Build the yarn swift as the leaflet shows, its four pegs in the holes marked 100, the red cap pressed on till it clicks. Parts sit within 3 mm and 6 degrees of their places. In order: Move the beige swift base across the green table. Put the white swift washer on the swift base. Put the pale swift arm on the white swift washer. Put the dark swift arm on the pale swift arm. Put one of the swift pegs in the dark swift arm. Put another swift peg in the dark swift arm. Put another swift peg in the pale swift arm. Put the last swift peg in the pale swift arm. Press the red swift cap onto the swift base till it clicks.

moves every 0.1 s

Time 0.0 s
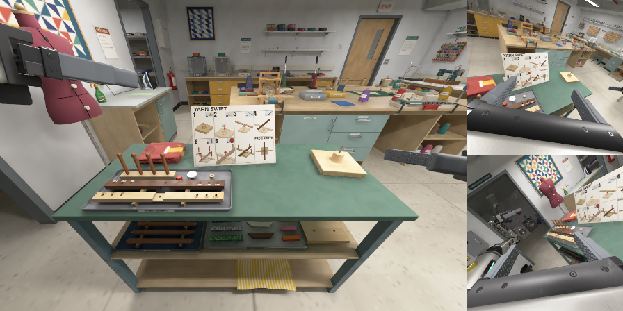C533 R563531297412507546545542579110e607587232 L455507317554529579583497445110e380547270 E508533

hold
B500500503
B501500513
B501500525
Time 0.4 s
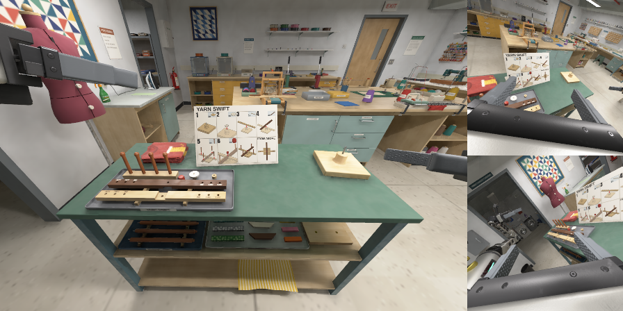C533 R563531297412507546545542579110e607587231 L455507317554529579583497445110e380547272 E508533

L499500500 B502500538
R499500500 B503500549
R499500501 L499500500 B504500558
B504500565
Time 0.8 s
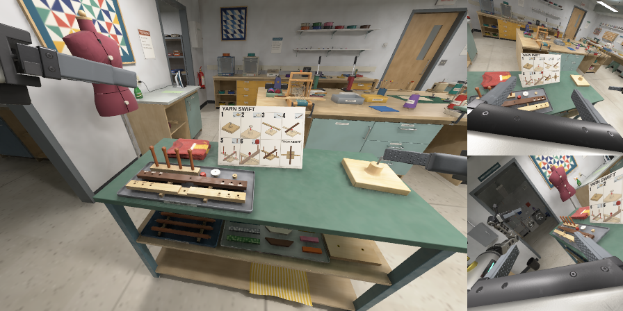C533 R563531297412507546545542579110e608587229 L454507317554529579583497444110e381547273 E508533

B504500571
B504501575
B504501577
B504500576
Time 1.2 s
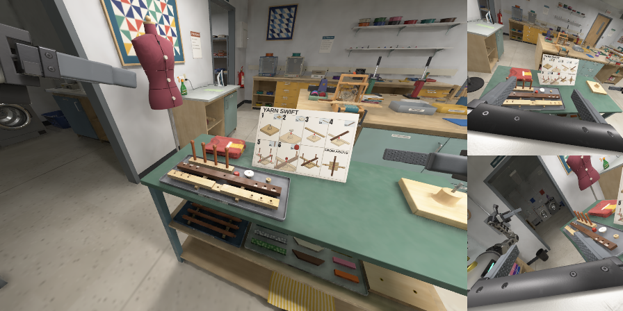C533 R563531297412507546545542579110e608587228 L454507317554529579583497444110e381547274 E508533

B504500573
B504500568
B503500561
B502500553
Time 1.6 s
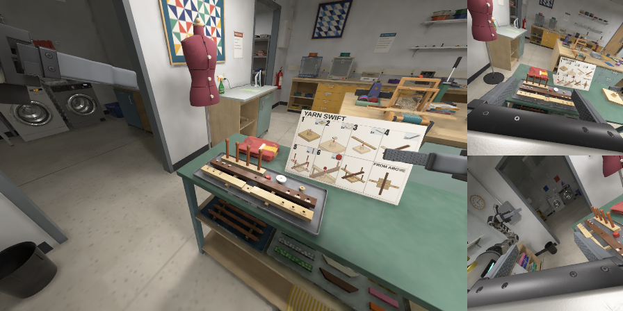C533 R563531297412507546545542579110e608587230 L454507317554529579583497444110e381547273 E508533

B502501542
B502500530
B501500518
R501500499 L502500500 B502500507
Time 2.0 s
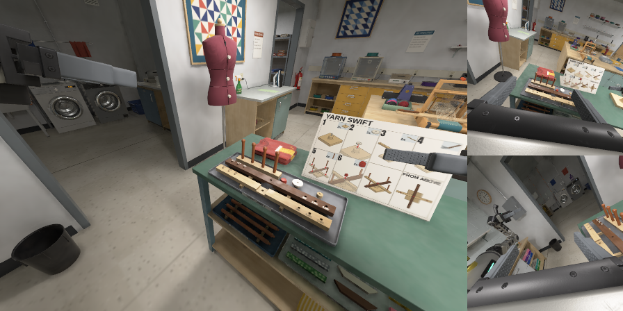C533 R563531297412507546545542579110e607587232 L454507317554529579583497444110e380547271 E508533

B511500501
B527500500
B542500500
B551500501
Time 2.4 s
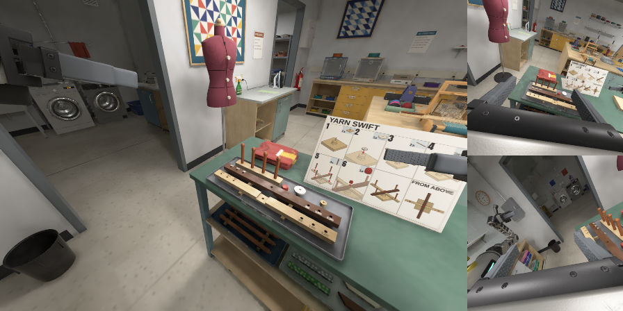C533 R563531297412507546545542579110e607587229 L455507317554529579583497445110e379547268 E508533

B554500501
B551500501
R501500500 B541500501
B527500501
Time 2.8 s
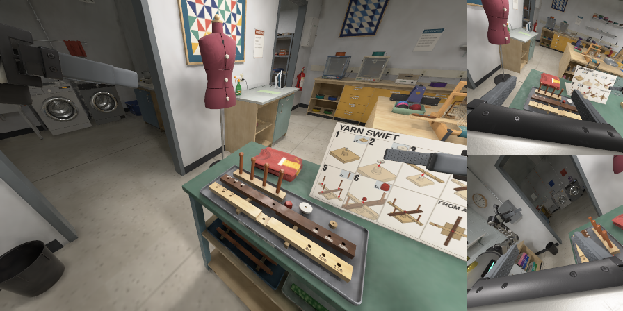C533 R563531297412507546545542579110e607587231 L455507317554529579583497445110e380547270 E508533

B511500499
B502500492
B500500479
B503500465
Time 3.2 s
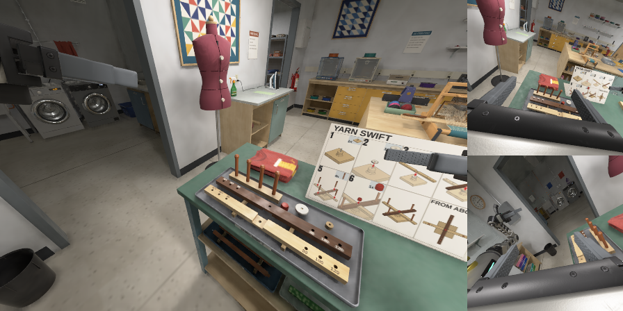C533 R563530297412507546545541579110e608587232 L455507317554529579583497444110e380547271 E508533

R501501501 L501501502 B505500451
L501500501 B507500441
R501500499 B508500433
L501500500 B508499429
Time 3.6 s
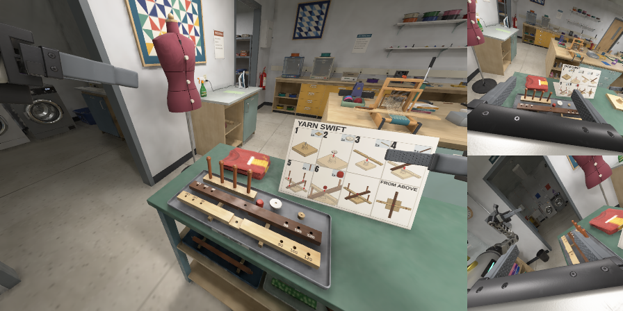C533 R563531297412507546545542579110e607587234 L455507317554529579583497444110e378547267 E508533

B508499428
B507499430
B507500436
B506500445
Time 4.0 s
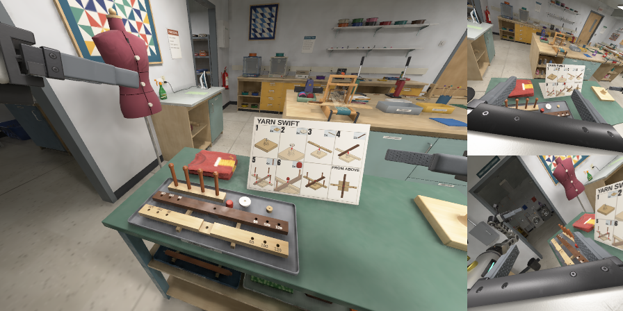C533 R563531297412507546545542579110e607587233 L455507317554529579583497444110e378547268 E508533

R499500500 B505500456
B503500469
B501500485
R498500501 L498500499
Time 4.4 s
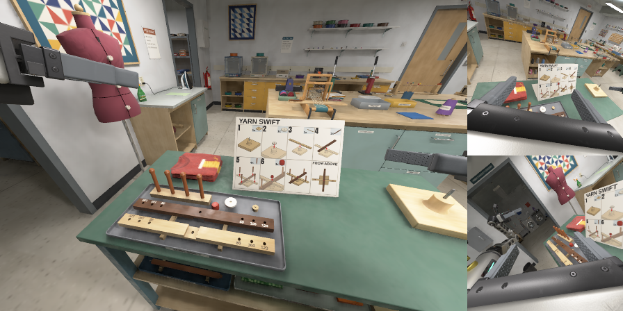C533 R563531297412507546545542579110e607587231 L455507317554529579583497445110e380547270 E508533

hold
R500500500
hold
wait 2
E497501
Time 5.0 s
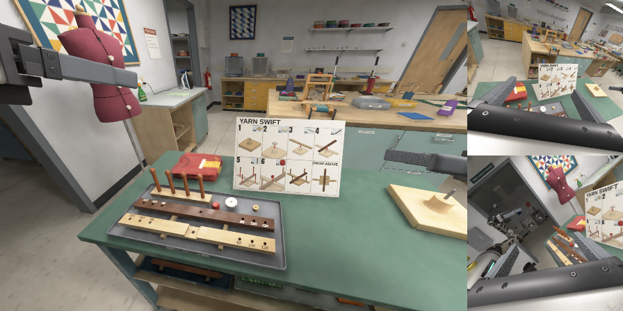C533 R563531297412507546545542579110e607587232 L455507317554529579583497444110e380547270 E508533

E479510
E452523
E428534
E423536
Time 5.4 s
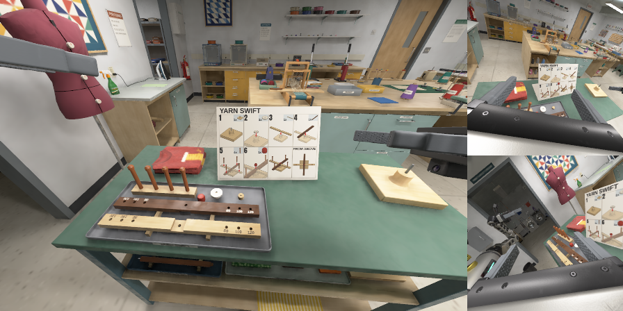C537 R551529307405507532532542585110e605585249 L441505309541529587591497458110e374545252 E499537

E441528
hold
hold
hold
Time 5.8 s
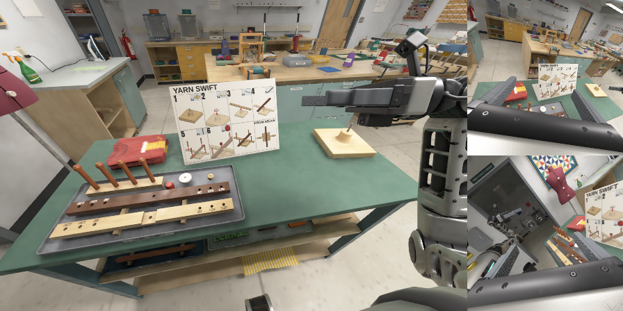C543 R534527316401507512514542590110e599583271 L426503296523529593597497477110e372543227 E488543

hold
hold
hold
R509505508500501499462 L501506506500500500460
R518510517499504498500 L503513512499500500460
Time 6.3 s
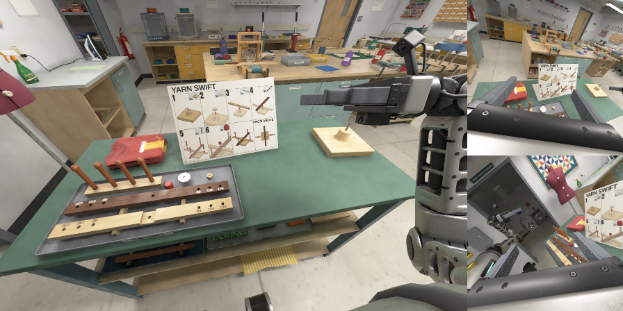C543 R535528318401507512514541590101e599583271 L426504297522529593597497478095e372544227 E487543

R525514525497509496500 L505521519498501501469
R528516528496513494500 L506526522496501502500
R528517529495515493500 L507531524495501502500
R527517528495516492500 L507532525494501502500
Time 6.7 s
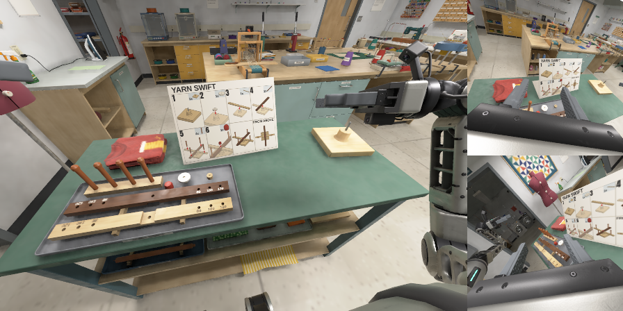C543 R545533328404514526529544585072e603581268 L428513305523534591597498477064e373548229 E487543

R527516527495517492500 L507533525493502502500
R527516527495517492500 L507533525493502502500
R527516527495516492500 L507534524494501502500
R527516527494516493500 L508534523494501503500
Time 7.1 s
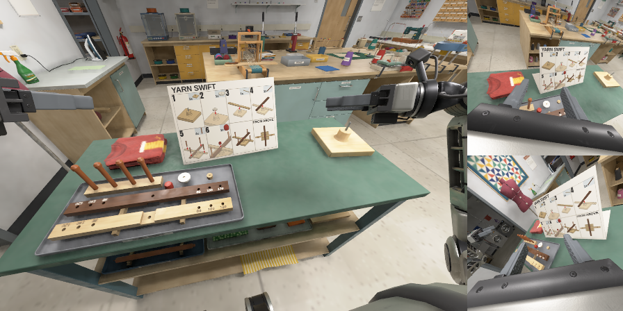C543 R559541341418530548557545569072e608577265 L432529317524544587597498474064e376552235 E487543

R528516526495517493500 L509535521494501502500
R528517526495517492500e506493499 L511535520494501502500
R529516526495516492500 L512536518493502502500
R529516526495516492500 L512536516493502502500
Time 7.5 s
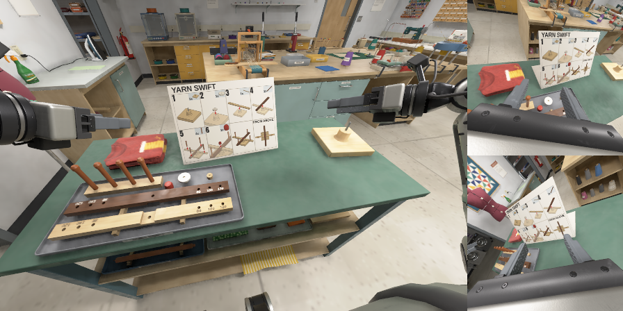C543 R571548352435542563576543549072e611573264 L436545326524553581596499472064e380558242 E487543

R529516525495516492500 L513537514493502502500
R528516524495517493500 L515538513494501503500
R529516525495517493500 L516538511494501503500
R529516525495516492500 L517538509493501502500
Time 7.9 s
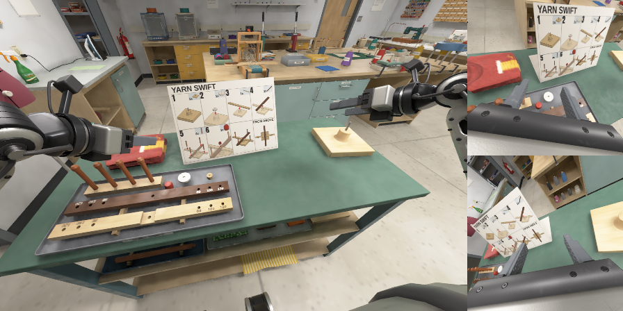C543 R584556363458554573590536525072e614568265 L443561332523562575595500470064e385565247 E487543

R529515524495516492500 L516538508493502502500
R529515523495516492500 L516538508494502502500
R530515523495516492500 L516537509494501502500
R530515523495517493500 L516537509494501502500
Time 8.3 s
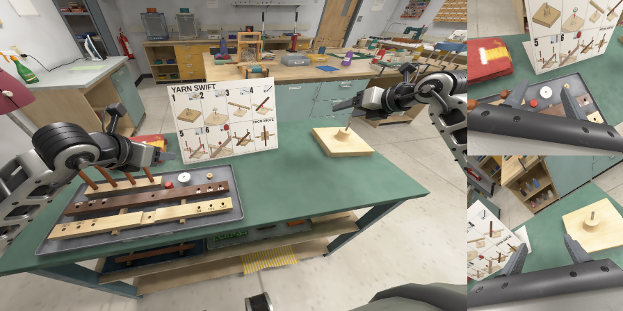C543 R597562374482563575597526501072e617561269 L450578335523569568595500468064e391571252 E487543

R529515523495517493500e494494519 L514537510494502502500
R529515523495516492500 L512535510495501502500
R528516523495516492500 L510528508497501501500
R528516522495516492500 L507520506498501501500
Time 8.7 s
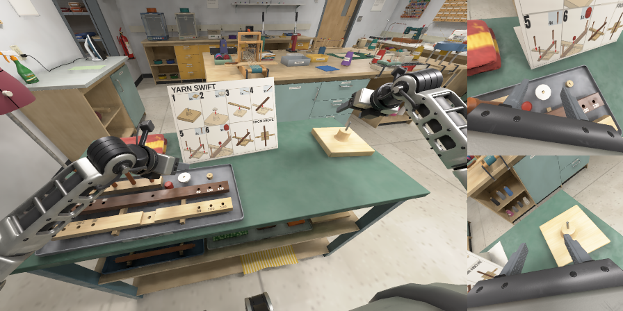C543 R610569384508570571596514475072e613559278 L455592340523575563594500466064e397575255 E487543

R528517521495516493500 L504513504
R527518521495516493500 L502507503
R525519520496513494500 L501503502
R520518518497508496500 L500501501
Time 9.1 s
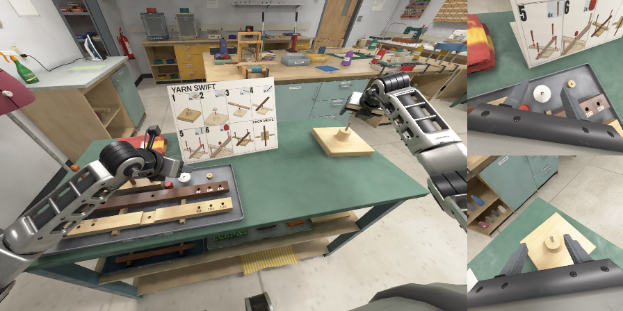C543 R622577393530572562589502454072e605558290 L456596341522576562594500466064e399576255 E487543

R513515512499504498500e492495512
R506510507e498496504
Re500498501
R499501501500500500500
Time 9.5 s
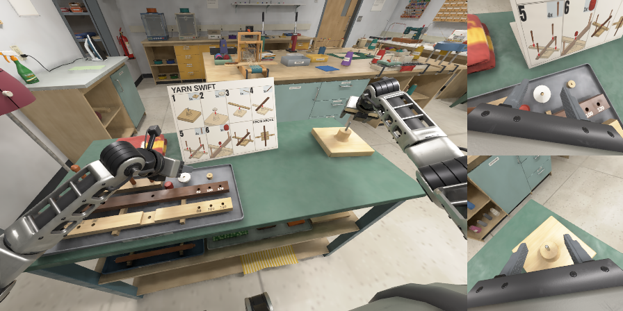C543 R626581396534572560587500450072e603557293 L456596341522575562594500466064e399577255 E487543

hold
hold
hold
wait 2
R502512503
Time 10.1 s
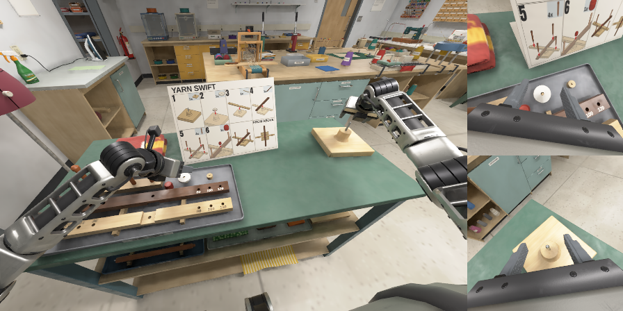C543 R626581396534573560587500450072e603557293 L456597341522576562594500466064e399577255 E487543

R503525505
R502535504
R501537501
R501533500e499506497
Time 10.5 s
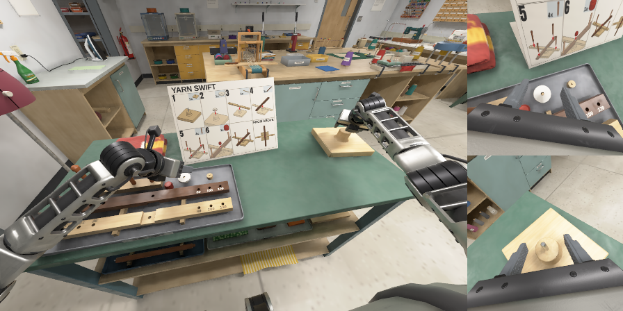C543 R627594398534573560587500450072e600560293 L456597341522576562594500466064e399577255 E487543

R500526500e500503498
R500516500
R499511500
hold
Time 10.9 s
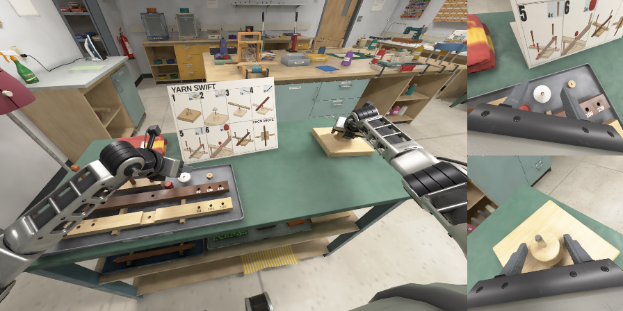C543 R627603398534573560587500450072e600561293 L456596341522575562594500466064e399576255 E487543

hold
hold
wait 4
R500500500500500500460
R500500500500500500460
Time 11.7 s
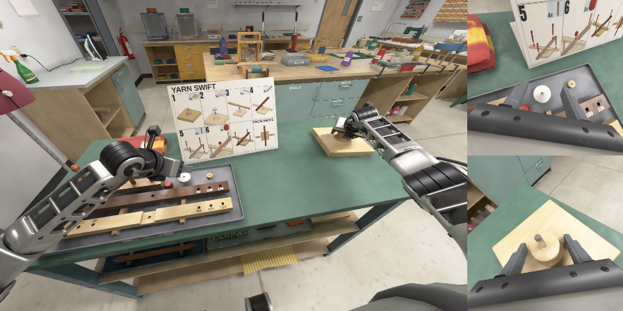C543 R627603398534573560587500450057e600561293 L456596341522575562594500466064e399576255 E487543

R500500500500500500460
R499503499500500500460
R499503500500500500490
R499503500499500500490
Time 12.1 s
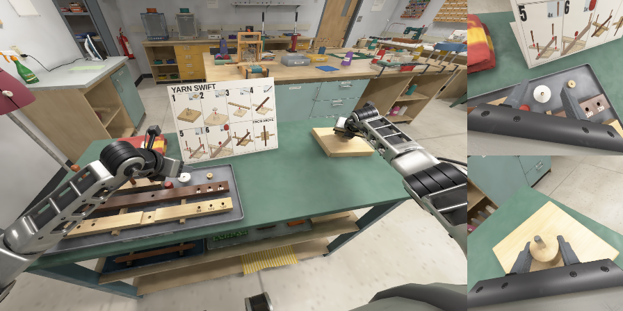C543 R627602398535572560587500450047e600561293 L456596341522575562594500466064e399576255 E487543

R498498499499499500490 L500506500
R495489497 L501517500
R485482492499496500500 L501524499
R472478485501492500500 L500522499
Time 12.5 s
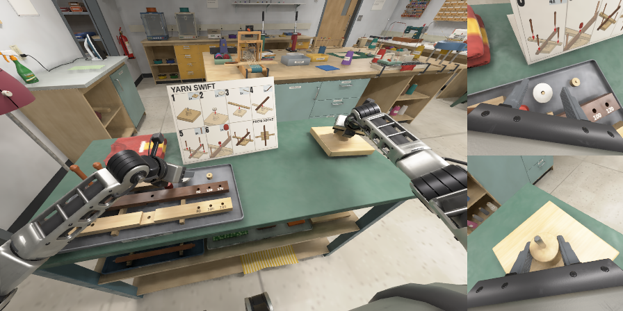C543 R622599395532573560589499454047e602561291 L457604341522576561594500466064e399578253 E487543

R462480477502488500500 L500518499
R456486473501485500500 L500513499
R454490473501483500500 L500507499500499499500
R452493473501482500500
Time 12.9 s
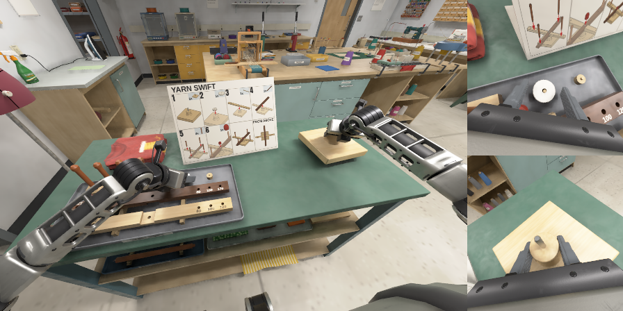C543 R606596385520573566596500471047e612560279 L457608341522576562594500466064e400580251 E487543

R452493473501482500500
R452493472501482500500
R452494472501483500500
R452494472501483500500
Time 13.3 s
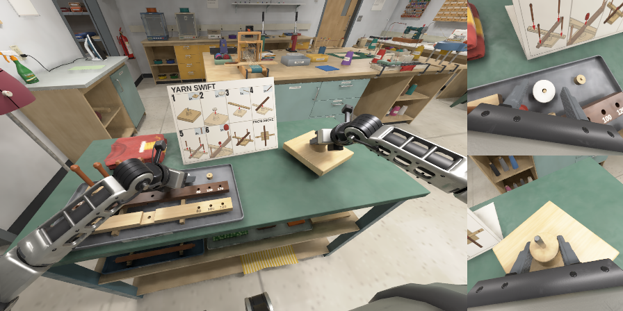C543 R583595371500573568600500500047e618556271 L457608341522575562594499467064e400580251 E487543

R452494472501482500500
R452493471501482500500
R452493471501482500500
R452494471501482501500
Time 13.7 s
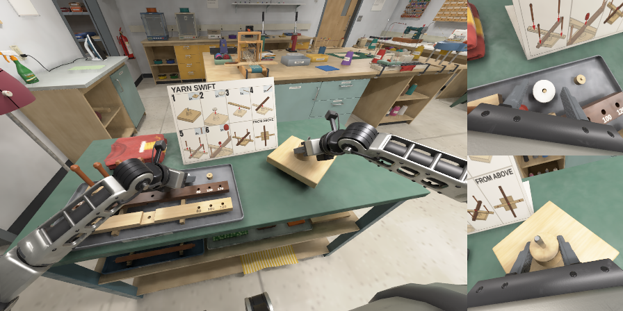C543 R563594359482573566596499527047e620554268 L457608341522575562594499467064e400580251 E487543

R453496471501482501500
R453499470501483500500
R456503472500485500500
R461507476500487501500
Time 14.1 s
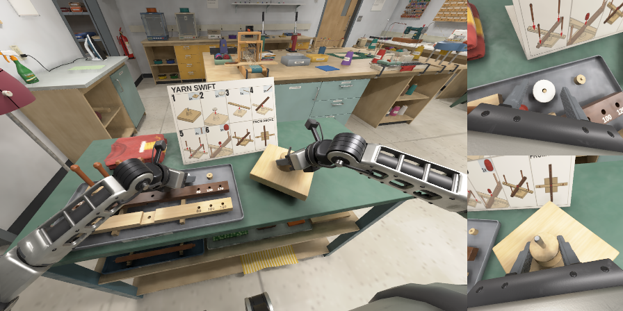C543 R543596347467573560587500549047e618557269 L457608341522575562594499467064e400580251 E487543

R472511482500491501500
R485512489
R494509495501499500500
R498507498
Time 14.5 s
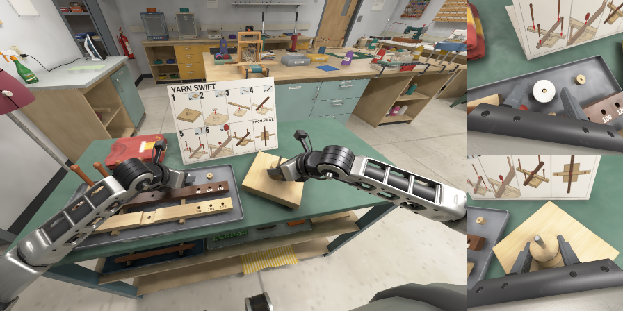C543 R537601343463573558584500554047e616563269 L457608341522575562594499467064e400580251 E487543

R500503499
hold
R501499500
hold
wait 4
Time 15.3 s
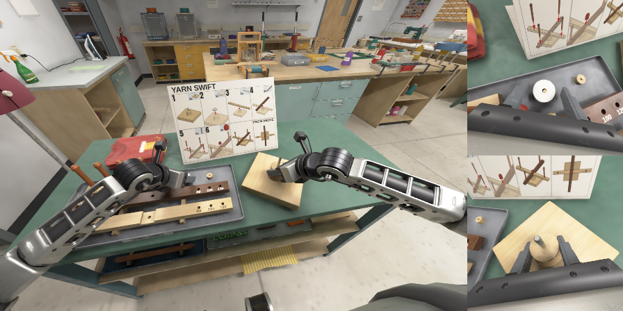C543 R537602343463572558584500554047e616563268 L457608341522575562594499467064e400581251 E487543

R500501500500500500525 L500500500500500500460
L500500500500500500460
L500500500500500500460
L500500500500500500490
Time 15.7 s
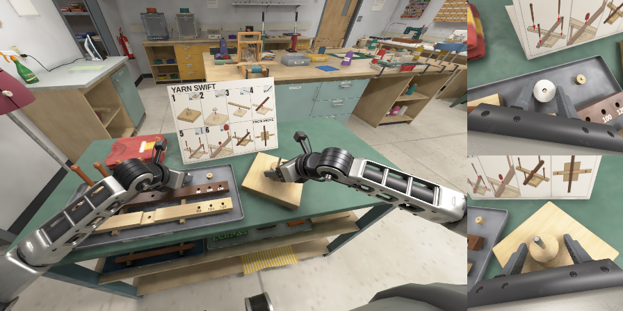C543 R537602343463572558584500554072e616564269 L457608341522575562594499467043e400581251 E487543

R502497496 L500494500500500500490
R506490491 L502484500500501500490
R514486485499497499500 L511475500500503500500
R523486479498491498500 L526472501500506500500
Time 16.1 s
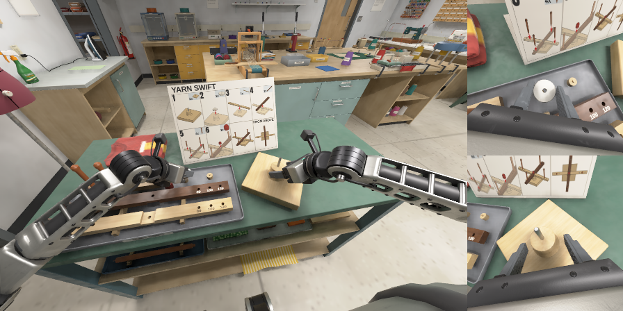C543 R541598339462573556582499557072e620557266 L460601341524575561593499464043e400579254 E487543

R529489477498487498500 L538474501500509501500
R531493477497485498500e511405491 L543479501500511501500
R530496480497486499500 L541484501500511500500
R526497486499490499500 L534490500500509499500
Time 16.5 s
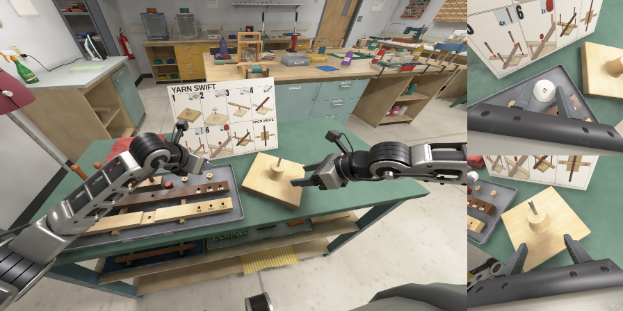C543 R554595329453576545569500572072e625520262 L478593341533576557586500450043e408577264 E487543

R520499489499492499500e491459498 L527492500500507499500
R518499491499493499500e495477494 L525493500500506500500
R518500491499494499500e501493487 L527492500500507500500
R517503490499493499500 L537489501500509500500
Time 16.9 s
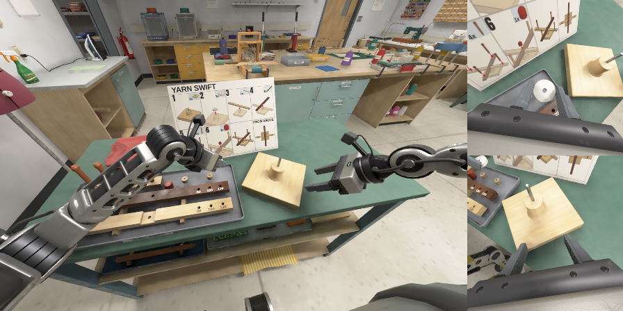C543 R562595325450577540562500578072e623508259 L489589341539575553581500441043e415576270 E487543

R515507490499493499500 L546487501500512500500
R510507493499495500500 L551485501500513500500
R504506496 L551485501501513500500
R501503499 L551485500501513500500
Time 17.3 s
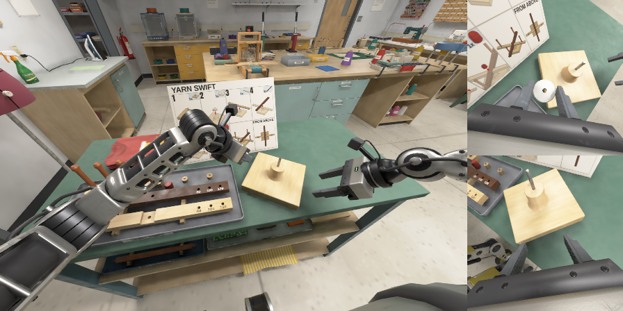C543 R565598323448578536557500582072e625511254 L511583342548576545568500427043e428571280 E487543

L550486500500513500500
L550488500500513500500
L549491500500512499500
L542497500500509499500
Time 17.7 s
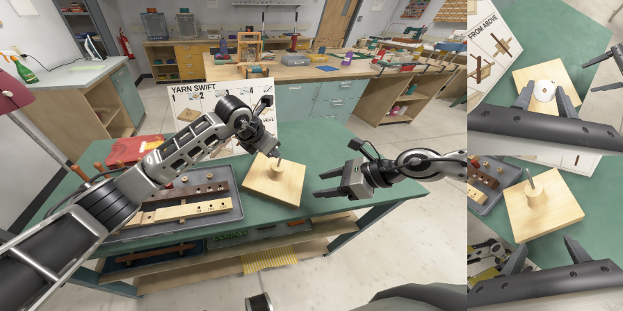C543 R566598323448578536557500582072e625511255 L533579341556576535553500415043e443564286 E487543

L531502500501506500500
L518505500
L508505501
L503504501
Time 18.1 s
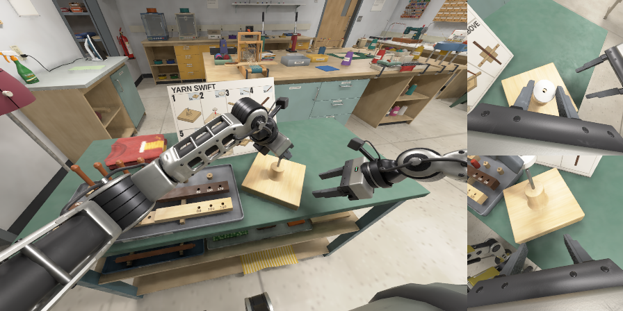C543 R566598323448578536557500582072e625511255 L540581342557575533550501413043e451562287 E487543

hold
hold
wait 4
L498503499499500500500
L497506499
